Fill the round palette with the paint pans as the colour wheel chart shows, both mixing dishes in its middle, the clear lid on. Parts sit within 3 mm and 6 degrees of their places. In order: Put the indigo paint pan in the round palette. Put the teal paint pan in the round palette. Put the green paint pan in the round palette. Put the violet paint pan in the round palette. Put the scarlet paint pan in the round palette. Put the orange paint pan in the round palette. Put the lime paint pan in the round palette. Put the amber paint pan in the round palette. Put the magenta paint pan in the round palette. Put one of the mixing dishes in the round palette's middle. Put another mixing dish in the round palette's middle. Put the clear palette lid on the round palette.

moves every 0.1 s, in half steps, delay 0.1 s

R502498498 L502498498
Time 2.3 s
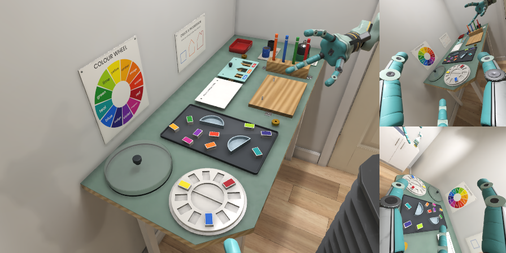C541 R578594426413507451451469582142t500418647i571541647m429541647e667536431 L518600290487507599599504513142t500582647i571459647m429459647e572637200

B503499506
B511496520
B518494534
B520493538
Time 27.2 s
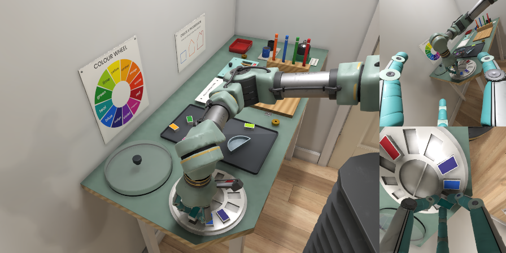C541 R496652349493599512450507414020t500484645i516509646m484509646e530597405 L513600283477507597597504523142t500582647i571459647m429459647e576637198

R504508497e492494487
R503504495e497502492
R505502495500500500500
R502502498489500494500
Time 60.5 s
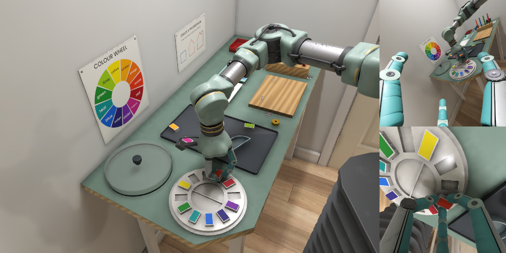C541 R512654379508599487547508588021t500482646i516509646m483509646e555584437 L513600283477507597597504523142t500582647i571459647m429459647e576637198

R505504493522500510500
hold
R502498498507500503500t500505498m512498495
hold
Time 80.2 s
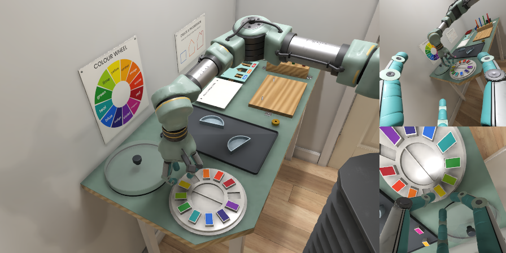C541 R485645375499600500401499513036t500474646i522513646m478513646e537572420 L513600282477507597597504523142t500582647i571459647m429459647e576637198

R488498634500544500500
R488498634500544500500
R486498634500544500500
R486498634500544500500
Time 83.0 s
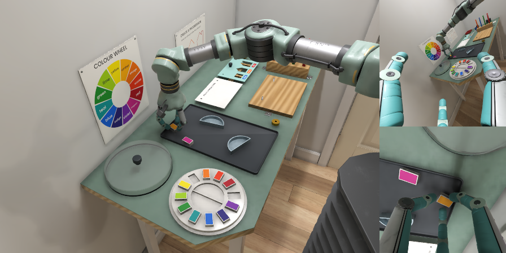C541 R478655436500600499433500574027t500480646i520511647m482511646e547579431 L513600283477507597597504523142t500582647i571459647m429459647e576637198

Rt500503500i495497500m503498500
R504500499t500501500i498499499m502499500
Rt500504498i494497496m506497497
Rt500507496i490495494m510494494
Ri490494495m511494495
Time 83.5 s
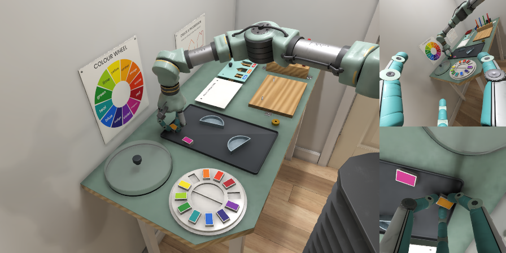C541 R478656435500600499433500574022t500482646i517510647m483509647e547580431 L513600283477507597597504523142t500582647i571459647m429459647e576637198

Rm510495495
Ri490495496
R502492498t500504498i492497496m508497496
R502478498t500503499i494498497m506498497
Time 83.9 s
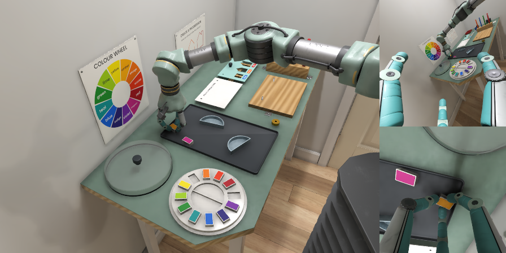C541 R478656436500600499433500574020t500483645i517509646m484508646e547580431 L513600283477507597597504523142t500582647i571459647m429459647e576637198

R503460495
R506446487i494498498m507498497
R511440472502502500500
R518446448502504498500
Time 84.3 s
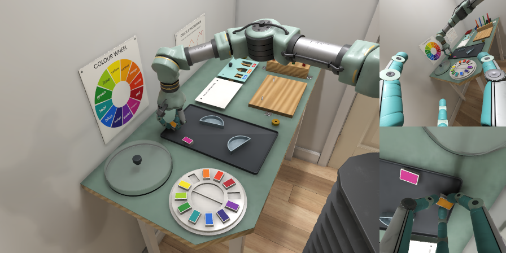C541 R478652435500600499433500574021t500482645i517509646m484509646e548578432 L513600283477507597597504523142t500582647i571459647m429459647e576637198

R524456427501508496500
R531472406499510496500i493498497
R534484389499512494500
R536492378499512494500
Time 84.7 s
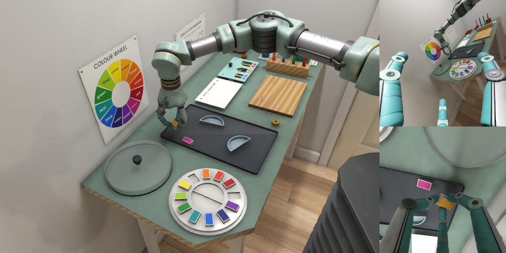C541 R482645424501600500436501577021t500483645i517509646m484509646e550573434 L513600283477507597597504523142t500582647i571459647m429459647e576637198

R537494374501512494500
R539496374501512494500
R539496374501512494500
R539496374499512494500
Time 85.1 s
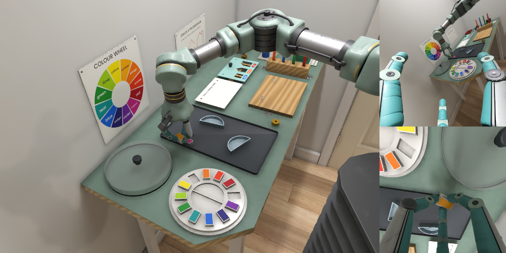C541 R486645408504600500440502580021t500483645i517509646m484509646e549572433 L513600283477507597597504523142t500582647i571459647m429459647e576637198

R540498376499512494500
R535500384499512496500
R532504399501512496500
R525506421
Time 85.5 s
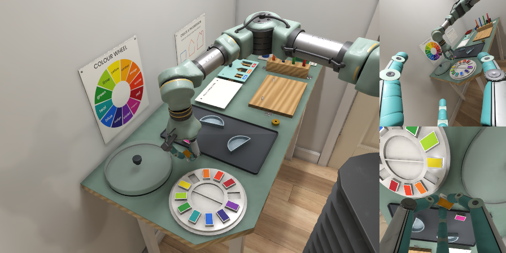C541 R492645389507600500446504584021t500483645i517509646m484509646e544573429 L513600283477507597597504523142t500582647i571459647m429459647e576637198

R521510442500506498500
R512514463
R507518483
R503516493
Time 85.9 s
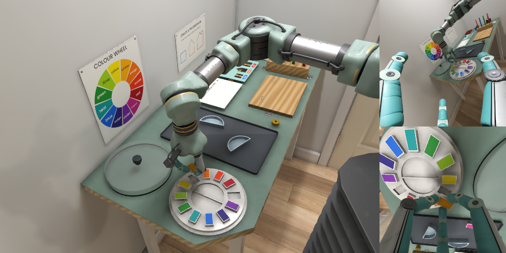C541 R495647378508600500449504586021t500483645i517509646m484509646e541574425 L513600283477507597597504523142t500582647i571459647m429459647e576637198

R504512497i493499498m507497497
R502506500
hold
hold
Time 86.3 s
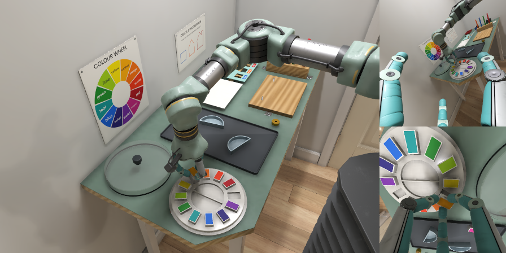C541 R495649377508600500449504586021t500483645i517510646m484509646e541576425 L513600283477507597597504523142t500582647i571459647m429459647e576637198

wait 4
R502498502
hold
hold
R502508502499502494500
R501518504498504488500
R498522502497504482500
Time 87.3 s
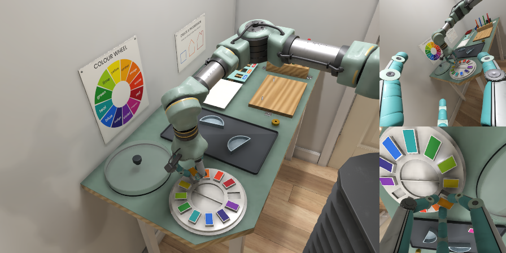C541 R495650377509600500449505586021t500483645i517510646m484509646e541576425 L513600283477507597597504523142t500582647i571459647m429459647e576637198

R496518503499502482500
R498512500500500486500
R500508500
R498504500
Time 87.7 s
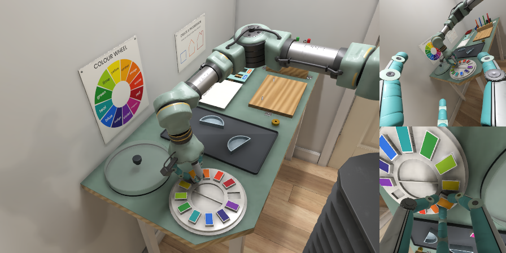C541 R495653378518598499451510587021t500483645i517510646m484509646e538578422 L513600283477507597597504523142t500582647i571459647m429459647e576637198

R496502503500500502500
R500504502502500514500i492498497
R504506501502500526500
R510506500504500534500m508498497
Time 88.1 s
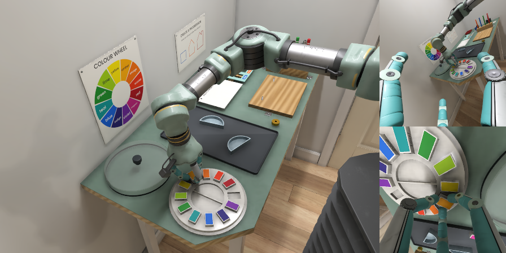C541 R494654378518598499451510587021t500483645i517510646m484509646e538578421 L513600283477507597597504523142t500582647i571459647m429459647e576637198

R512506500502500534500t500504498m509498496
R510502500500500526500t500505498i491498496m510497496
Rt500506497i490497495m511497495
Ri490497496
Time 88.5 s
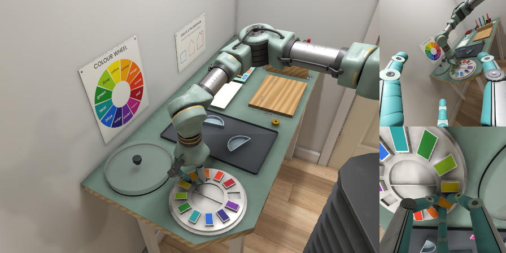C541 R495655378501600500450500587021t500483645i517509646m484509646e542579427 L513600282477507597597504523142t500582647i571459647m429459647e576637198

hold
Rt500505498
hold
Rt500504499i492497497m508497497
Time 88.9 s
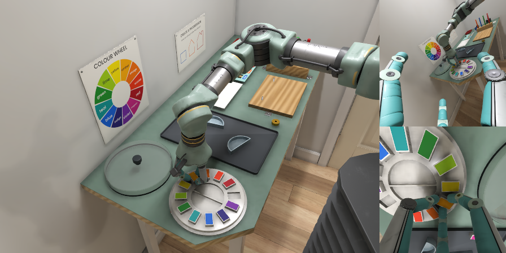C541 R495655378498600500450499587020t500483645i517509646m484509645e543580428 L513600283477507597597504523142t500582647i571459647m429459647e576637198

Rt500501499i497499499m503499499
R502496500t500499500i501500500m499500500
R502494500t500498500i502501500m498501500
R502490500t500498500i502502500m498502500
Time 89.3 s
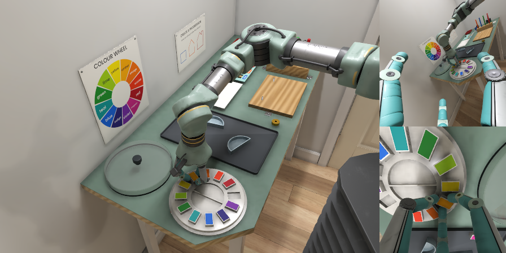C541 R495655378498600500450499587023t500482645i518510646m483509646e543580428 L513600283477507597597504523142t500582647i571459647m429459647e576637198

R502478500
R502464502t500497500i502502500m498502500
R500454512500498500500t500495500i503502500m496502500
R498450527500494500500t500495501
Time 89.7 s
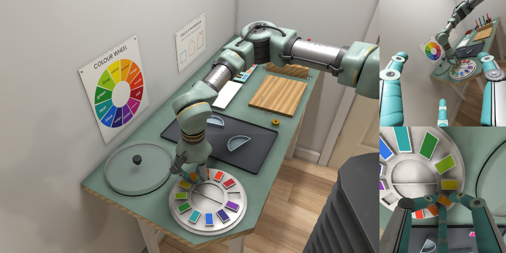C541 R495652378498600500450499587028t500479645i520512646m481511646e544578428 L513600283477507597597504523142t500582647i571459647m429459647e576637198

R497456551500488500500t500496501i502501500m497502501
R492464574500480500500
R490478597500474498500
R489486613502470498500
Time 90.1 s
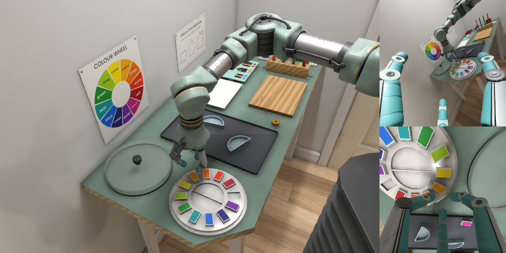C541 R494646386498600500444499583036t500474646i522513646m478513647e547574431 L513600283477507597597504523142t500582647i571459647m429459647e576637198

R488494622502468498500
R487496624502468500500t500499500
R488498618500470500500
R491498605500472500500
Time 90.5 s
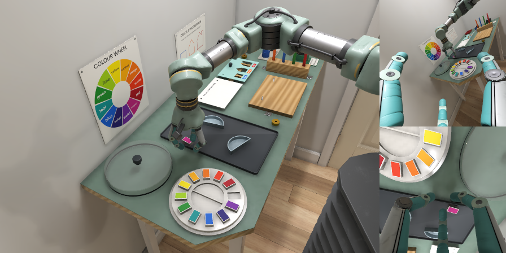C541 R492645404500600500431500573036t500474646i522513646m478513647e553572436 L513600283477507597597504523142t500582647i571459647m429459647e576637198

R494498582500478500500
R496500560500484500500
R497502533
R501504516
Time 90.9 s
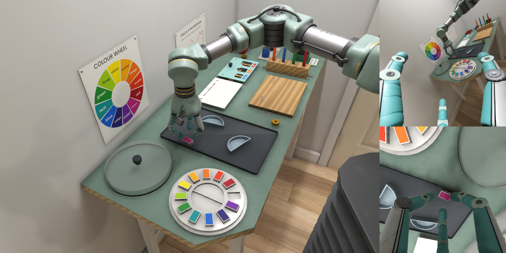C541 R491646417500600500424500564037t500473646i522513646m478513647e556572439 L513600283477507597597504523142t500582647i571459647m429459647e576637198

R501504506502498500500
hold
hold
hold
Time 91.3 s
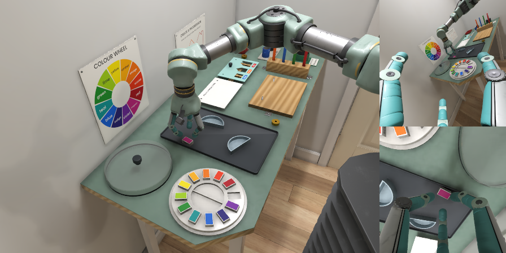C541 R490646418500600500423500563037t500473646i522513646m478513647e557572439 L513600283477507597597504523142t500582647i571459647m429459647e576637198

hold
hold
hold
R501496496
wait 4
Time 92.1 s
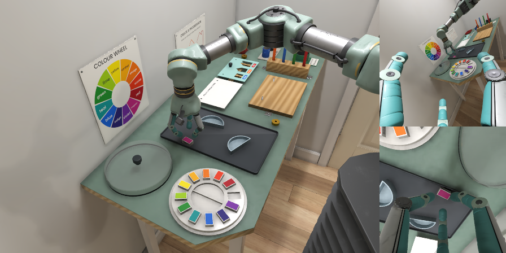C541 R490646418500600500423500563037t500473646i522513646m478513647e556572439 L513600283477507597597504523142t500582647i571459647m429459647e576637198

R509512494
R512530490498500500500
R512544490
R509548492t500503500i497498500m503498500
R504538497t500502499i497498499m504498498
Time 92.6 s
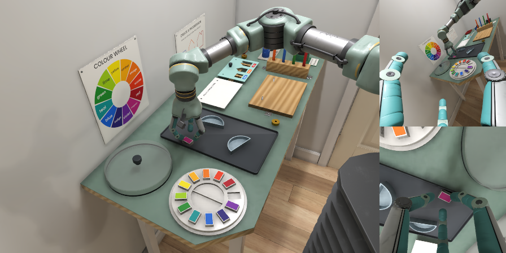C541 R491650417500600500423500563037t500473646i522513646m478513647e557574439 L513600283477507597597504523142t500582647i571459647m429459647e576637198

R504526499t500505499i493496498m508495497
R504512501t500500501i499500500m501499500
R509504505t500502499i497498499m503498499
R512500508t500500501i502501502m497501502
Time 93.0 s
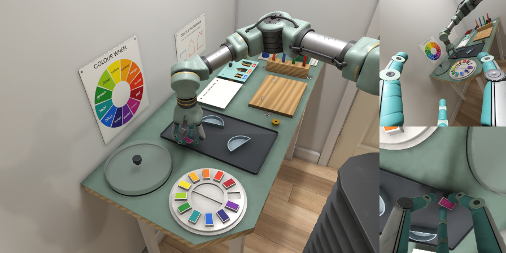C541 R492655417500600499423500563026t500477646i518510645m483510645e556577439 L513600283477507597597504523142t500582647i571459647m429459647e576637198

R510498512t500502500i498499500m501499500
R504500513t500505499i494497498m505497498
R494500513t500500501i501501500m499501500
Rt500499501m498502501
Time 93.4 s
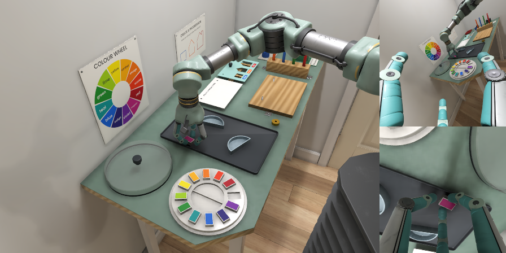C541 R493656418500600499423500563025t500479646i517510646m483509646e557577440 L513600283477507597597504523142t500582647i571459647m429459647e576637198

Ri503503502m497503502
Rt500499500i502502501m498502501
Rt500505500i497498500m503498500
Ri495497500m505497500
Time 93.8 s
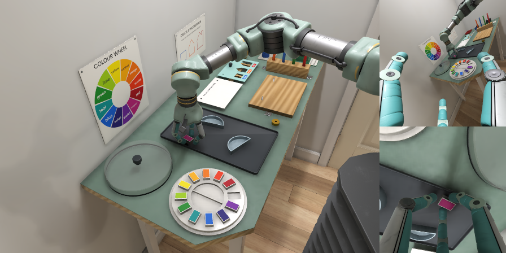C541 R492656419500600499423500563029t500478647i520512647m480511647e557577439 L513600283477507597597504523142t500582647i571459647m429459647e576637198

hold
Rt500501499i497499499m503499499
Rt500504497i494497496m506497496
Rt500501500i497499499m503499499
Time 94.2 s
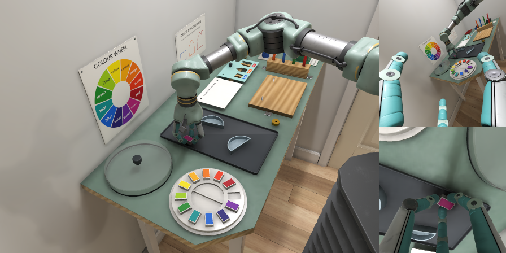C541 R492656419500600499423500563022t500483647i517509647m483509647e557577439 L513600283477507597597504523142t500582647i571459647m429459647e576637198

Rt500499500
Rt500502500i494497498m506498498
Rt500506497i489495495m511495495
Rt500508497i488494494m513494494
